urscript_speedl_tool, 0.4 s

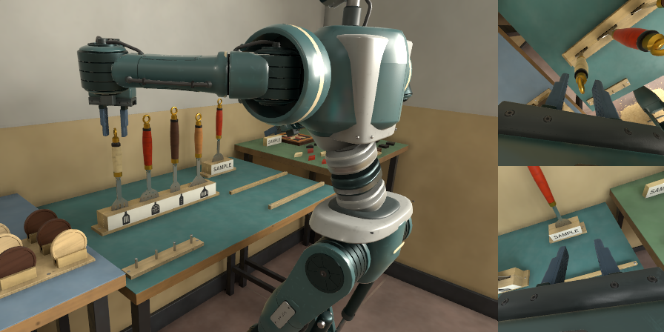R 102 294 1394, -60 50 63, 72 0 69, 42. L -353 225 986, 0 100 0, 100 0 -1, 39. Base. Camera 502, 1 30 95, 100 -4 0

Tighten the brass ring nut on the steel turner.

speedl(in_tool([0.000, 0.000, 0.000, 0.00, 0.00, 0.00]), a=5) # right
rq_move(157) # right
speedl(in_tool([0.000, 0.000, 0.000, -0.01, 0.02, 1.13]), a=5) # left
rq_move(255) # left
set_base([0.000, 0.000, 0.000])
